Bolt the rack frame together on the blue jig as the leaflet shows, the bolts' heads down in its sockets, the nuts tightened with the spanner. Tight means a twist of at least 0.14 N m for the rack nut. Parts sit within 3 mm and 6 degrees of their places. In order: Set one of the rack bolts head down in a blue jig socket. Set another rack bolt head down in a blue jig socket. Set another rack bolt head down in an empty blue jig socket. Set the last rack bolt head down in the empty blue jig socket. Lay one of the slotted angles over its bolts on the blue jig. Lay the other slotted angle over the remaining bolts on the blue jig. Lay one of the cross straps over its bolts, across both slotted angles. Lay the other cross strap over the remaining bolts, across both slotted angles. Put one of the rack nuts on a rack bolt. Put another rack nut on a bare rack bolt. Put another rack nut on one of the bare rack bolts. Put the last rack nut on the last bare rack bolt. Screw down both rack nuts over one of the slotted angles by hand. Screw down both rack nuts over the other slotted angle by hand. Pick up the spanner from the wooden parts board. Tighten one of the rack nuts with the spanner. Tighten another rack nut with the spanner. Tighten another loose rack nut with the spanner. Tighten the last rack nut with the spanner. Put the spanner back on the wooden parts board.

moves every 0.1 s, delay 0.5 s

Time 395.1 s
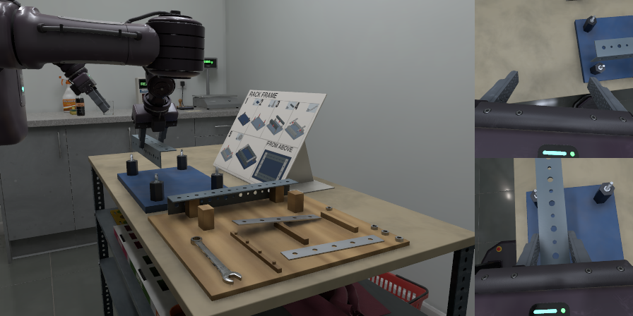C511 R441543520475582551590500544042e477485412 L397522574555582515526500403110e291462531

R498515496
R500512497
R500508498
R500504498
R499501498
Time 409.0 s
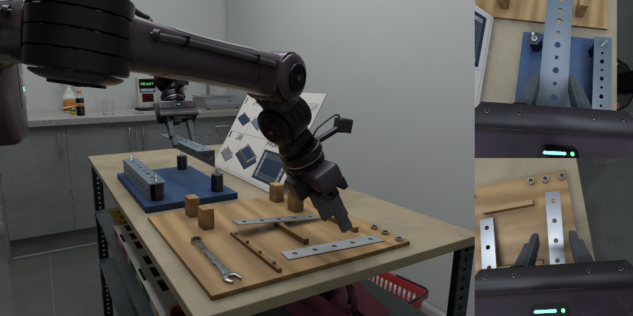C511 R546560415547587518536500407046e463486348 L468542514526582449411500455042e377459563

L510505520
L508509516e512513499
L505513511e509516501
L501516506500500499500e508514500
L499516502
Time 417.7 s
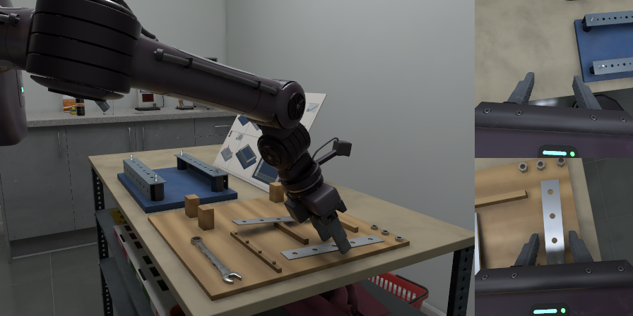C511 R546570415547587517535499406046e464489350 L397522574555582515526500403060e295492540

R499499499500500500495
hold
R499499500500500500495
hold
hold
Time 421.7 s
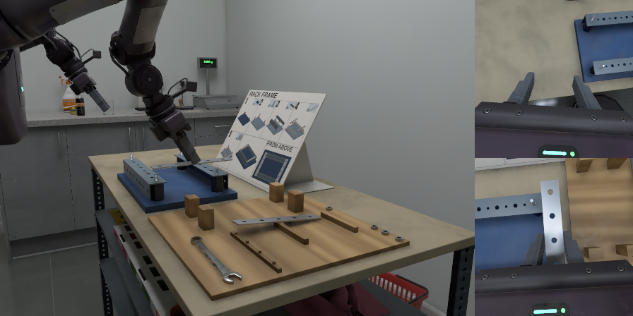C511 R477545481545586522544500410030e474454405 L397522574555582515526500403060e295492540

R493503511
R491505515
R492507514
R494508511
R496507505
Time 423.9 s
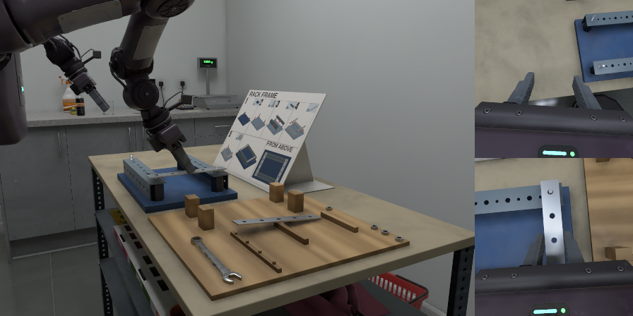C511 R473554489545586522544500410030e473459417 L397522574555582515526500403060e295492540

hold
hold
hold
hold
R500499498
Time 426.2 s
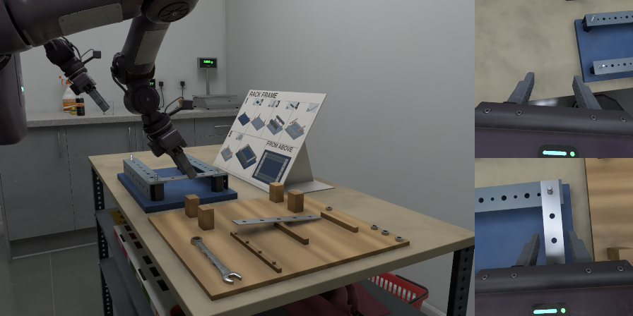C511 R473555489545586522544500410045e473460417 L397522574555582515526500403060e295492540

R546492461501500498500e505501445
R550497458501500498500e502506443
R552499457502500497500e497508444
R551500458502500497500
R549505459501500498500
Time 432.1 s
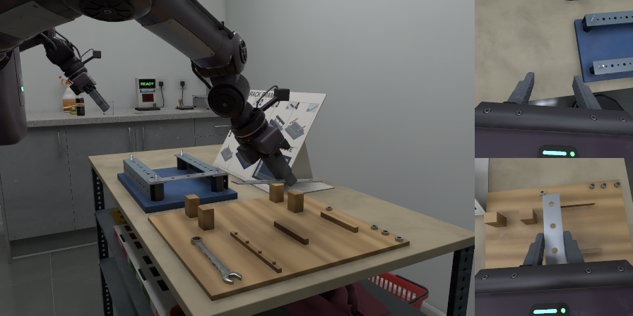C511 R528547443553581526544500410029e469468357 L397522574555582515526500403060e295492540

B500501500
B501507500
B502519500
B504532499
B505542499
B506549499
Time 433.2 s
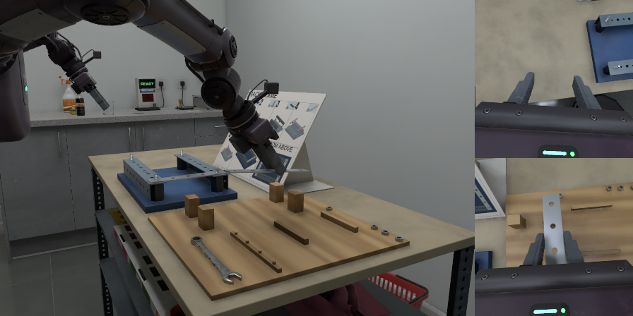C511 R522545461553581526544500410029e462467375 L391522592555582515526500403060e289492558

B502516500
hold
hold
hold
hold
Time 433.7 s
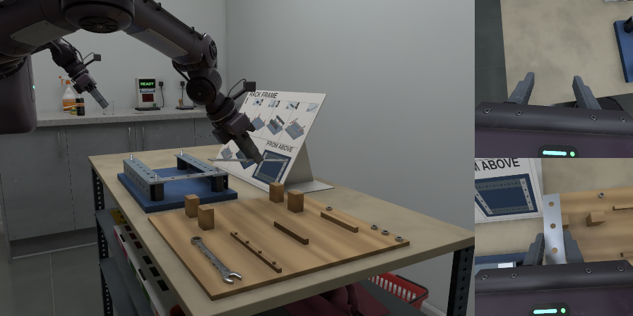C511 R513545483553581525543499410029e453468397 L383522615555582514525500403060e281492581

hold
hold
hold
hold
hold
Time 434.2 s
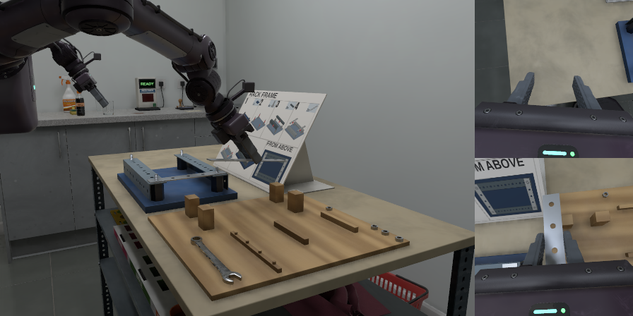C511 R514546483553581526543500410029e453468398 L384521614555582515525500403060e281492582

R494499503
R488499510
R478499520500500499500
R470499527501500498500
R464499533
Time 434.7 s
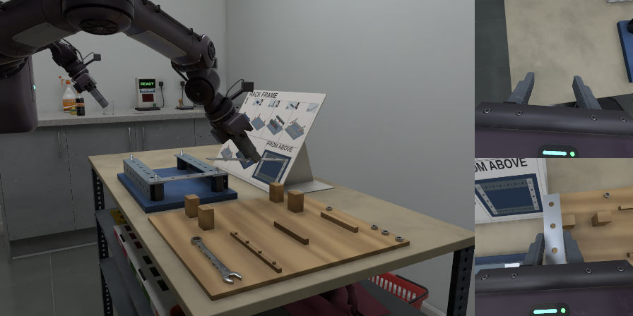C511 R513545484553581525543500410029e453468398 L383522615555582515525500403060e281492582

R460499536501499499500e512491536
R459498538501499498500
R459498537
R459499537501500499500
R459499537501500498500e503494557
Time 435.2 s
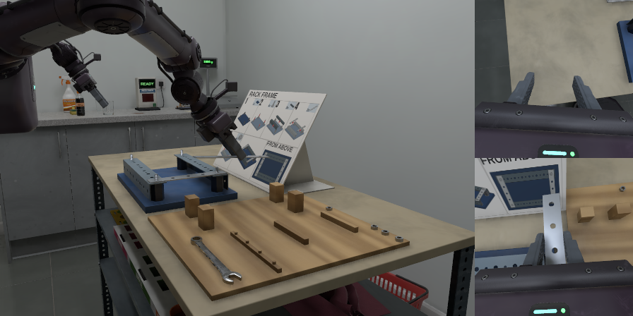C511 R501545496554580526543500410029e457466407 L383522615555582515525500403060e281492582

R458499537501499498500e498494559
R458499537e489484562
R459499537502500499500e478475566
R460499536502500498500e470474564
R463501532e469485555
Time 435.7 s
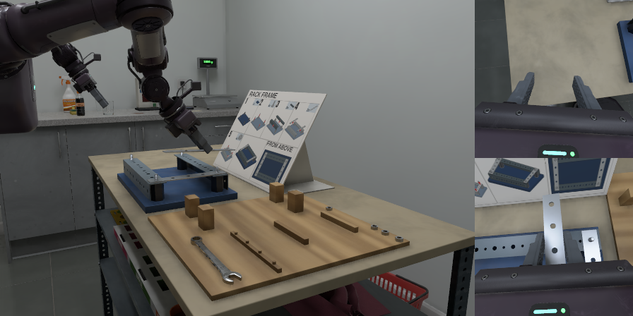C511 R478545518557577528544500410029e462462434 L383522615555582515525500403060e281492582

R468502528e469489545
R477502519501499499500e477494531
R486501511e487501518
R493501504
hold
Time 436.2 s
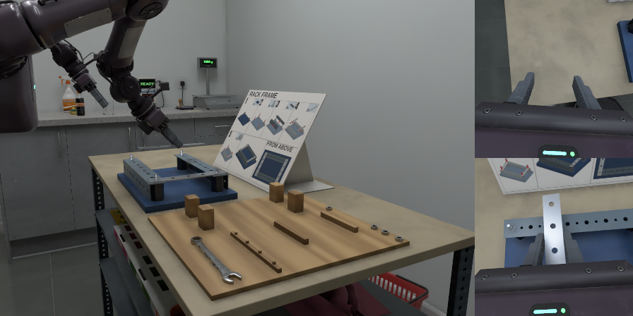C511 R456545539559575530544500410029e450452468 L383522616555582514525500403060e281492582

hold
hold
R498500502
R496501506500501500500
R494503510
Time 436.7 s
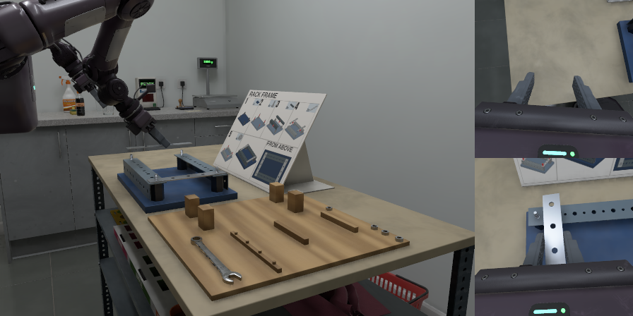C511 R449547546560574531545501411029e444451478 L383522615555582515525500403060e281492582

R492505513
R492507513
R494508510
R497507504
R499504500
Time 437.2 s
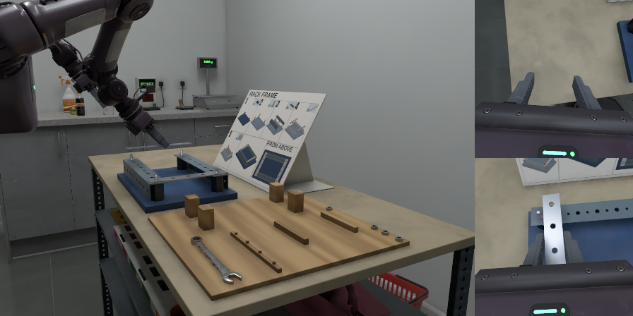C511 R448548549560574530544500410029e442452481 L383522615555582514525500403060e281492582

R499501499
hold
hold
hold
R499500498
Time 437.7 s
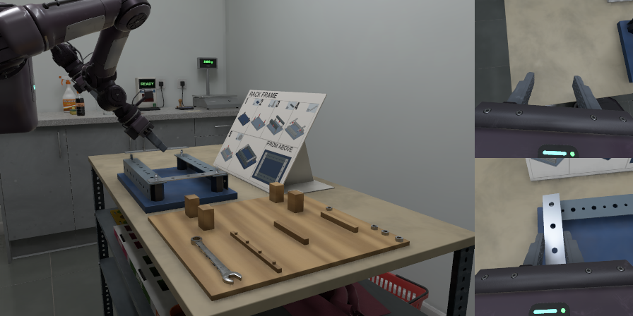C511 R446552554560574530544500410029e439456485 L383522615555582514525500403060e281492582

R500501498
R500503499
R499504499
R499504498
R500503498
R500503499500501500500
R500504499
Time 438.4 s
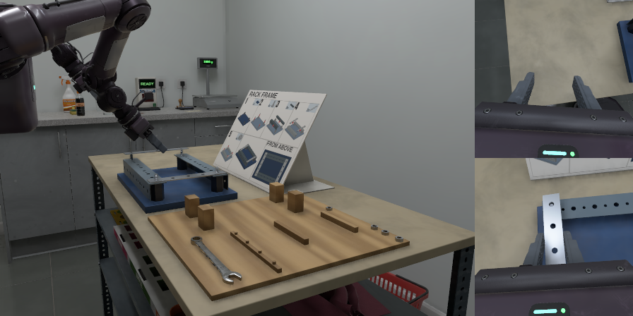C511 R446552554560574530544501410029e439456486 L383522615555582514525500403060e281492582

R500504498
R499503498
R499502498
R499501499
R499500499
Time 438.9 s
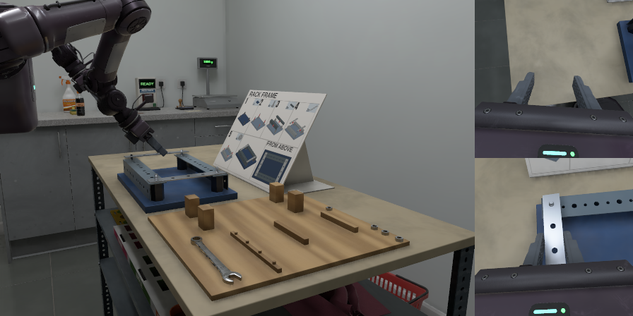C511 R446555554560575529544500410029e439458487 L383522615555582514525500403060e281492582

hold
hold
R499500498500500500515
hold
hold
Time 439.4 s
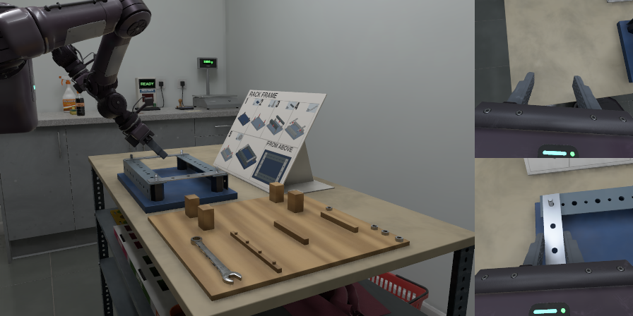C511 R446557554560574530544501410029e439459487 L383522615555582514525500403060e281492582

hold
R500500499
hold
hold
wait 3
R500499498
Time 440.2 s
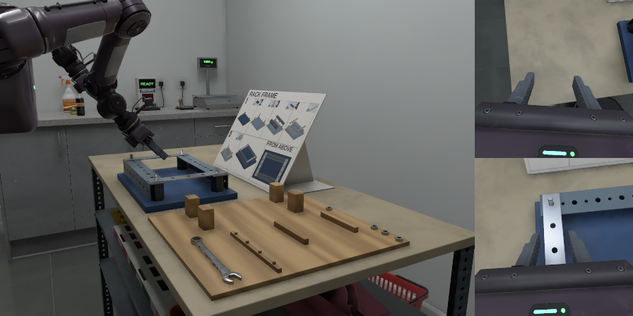C511 R446557554560574529544500410044e439459487 L383522615555582514525500403060e281492582

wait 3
R499493498
R499486498
R500479499
R500475499
R499479499e499486494
R500485498
R500491499
hold
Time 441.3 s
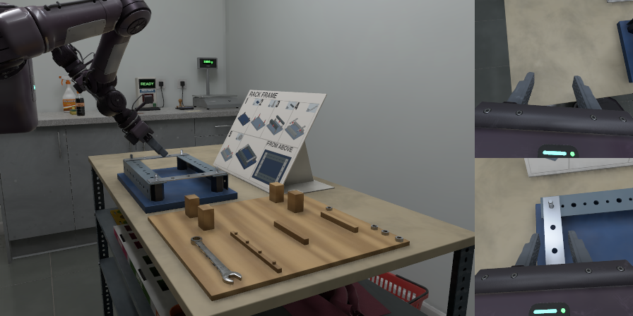C511 R446553553560574529544500410044e439456486 L383522615555582514525500403060e281492582

hold
hold
B500499500
B498491500
B494476501
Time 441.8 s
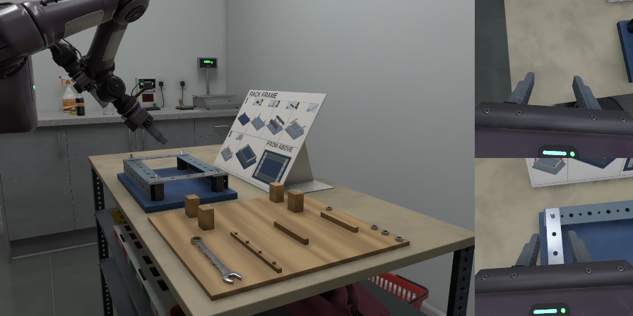C511 R446545554560574529544500410044e439452484 L383522615555582514525500403060e281492582

B490463501
B489455501
B489456501
B491464501
B495479501
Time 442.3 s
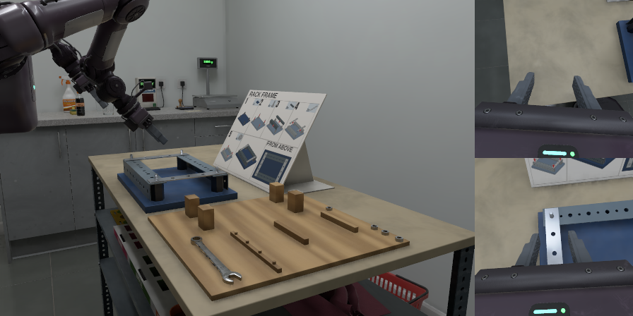C511 R446545551560574529544500410044e440452479 L384523612555582514526499403060e282492577

hold
hold
hold
hold
hold
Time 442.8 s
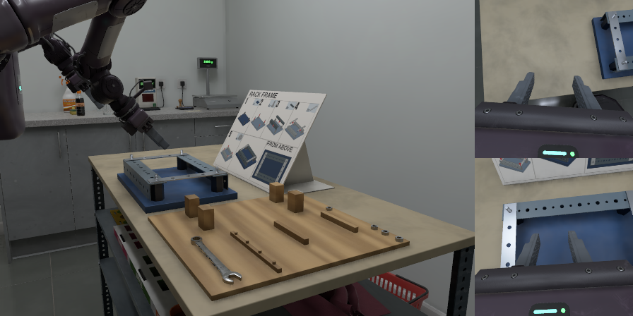C511 R451544527560574530544501410044e444452459 L389521588555582515526501403060e286492557

hold
hold
hold
hold
hold
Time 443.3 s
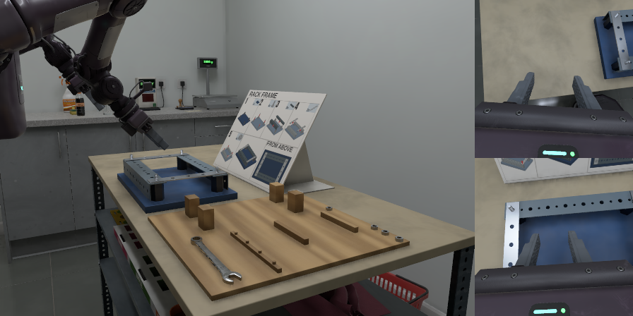C511 R451545530560574530544500410044e445452459 L388522591555582515526500403060e286492557

R507499493500500500495
R516499488500499500500
R528500481500498500500
R540500475500498500500
R549499470501497500495
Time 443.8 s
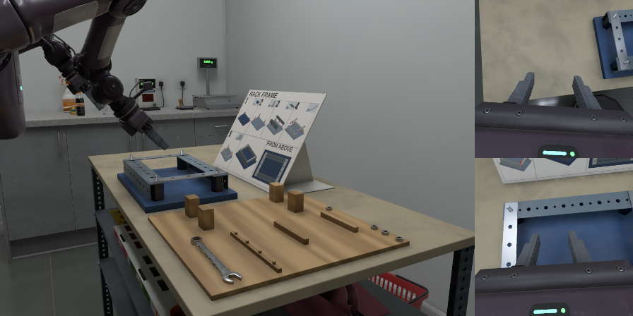C511 R451545530560574530544500410044e444452459 L388522591555582515526500403060e286492557

R554499467501497500500e524494449
R555499465500497500495e519495448
R554498466500496500500e517501446
R554498467500496500495e518513442
R555499466500497500500e516524440
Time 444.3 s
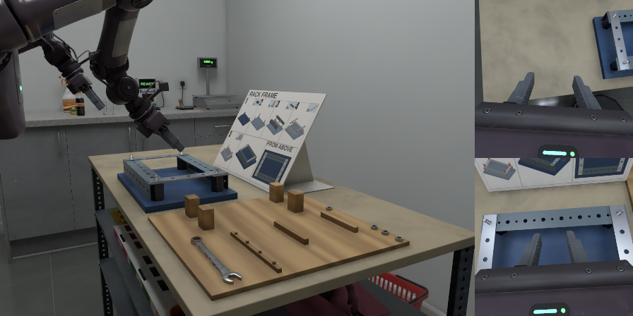C511 R469545519559574532547500412034e455450443 L388522591555582515526500403060e286492557

R556500465500497500500e511529443
R555500465500497500500e505527450
R555499466500497499500e500522458
R555499467500496499500
R555500467501496500500
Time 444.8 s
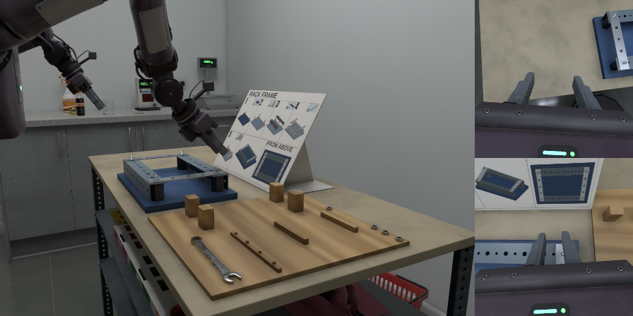C511 R499545500557574535552500415024e465454411 L388522591555582515526500403060e286492557

R554502466501497500500e499518483
R551509467500497499500
R547518470500497499500
R538526476
R527531483500499500500
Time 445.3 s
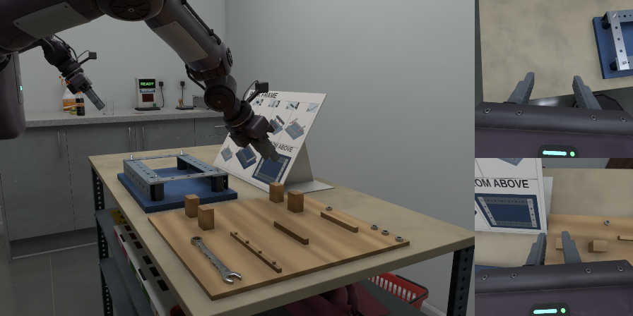C511 R531545481554574539558501418024e465464389 L388522591555582515526500403060e286492557

R516526490500499500500
R508518495
R502509498
R499502499
hold
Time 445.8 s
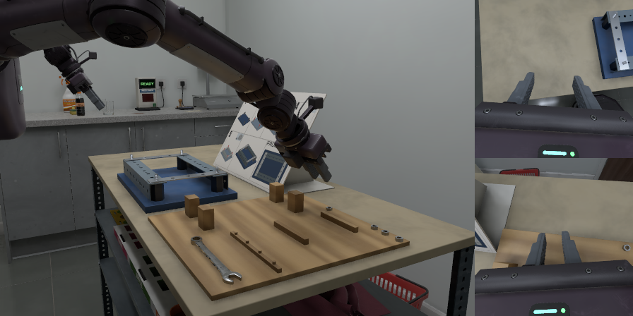C511 R554557466553574541561500421024e467474390 L388522590555582515526500403060e286492557

hold
R499502499500499500500
R499505499
R499509499
R499512499
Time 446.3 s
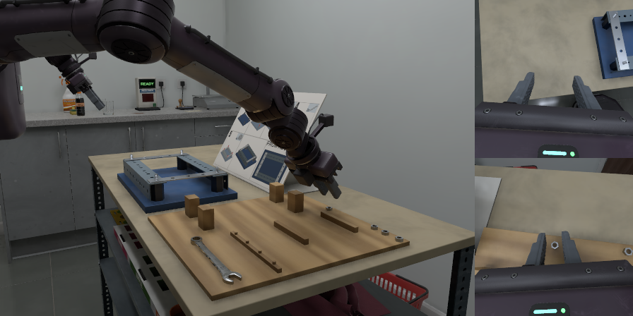C511 R557562465553574541562500421024e467477391 L388522590555582515526500403060e286492557

R499512499500499499500
R499509500
R499506499
R499503499
hold
hold
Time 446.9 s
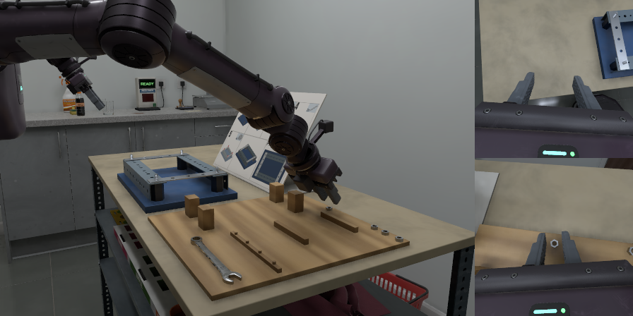C511 R557567465552574542563500422024e468480393 L388522591555582515526500403060e286492557

R499499499500500500497
R499499499500500500496
hold
hold
R499499499501500500497
